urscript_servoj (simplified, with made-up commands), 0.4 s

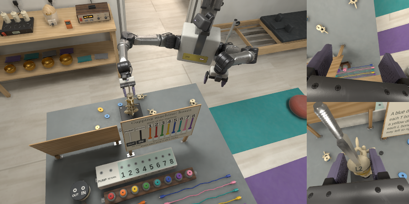R joints 120 61 -111 80 -64 40 -15, 673 -413 268, 76 39 -52, 45 -89 0, 44. L joints 129 12 -100 57 -57 109 -133, 560 80 393, 0 0 -100, 0 100 0, 94. Torso joints 336. Base. Camera 1340 -191 1258, -54 -5 -84, -18 98 5
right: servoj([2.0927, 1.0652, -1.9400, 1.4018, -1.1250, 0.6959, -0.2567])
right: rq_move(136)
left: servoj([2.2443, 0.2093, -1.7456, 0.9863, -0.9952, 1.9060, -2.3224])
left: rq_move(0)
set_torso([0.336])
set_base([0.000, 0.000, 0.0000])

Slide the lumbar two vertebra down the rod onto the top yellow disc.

right: servoj([2.0401, 1.0886, -1.9468, 1.4398, -1.1449, 0.6342, -0.2596])
right: rq_move(165)
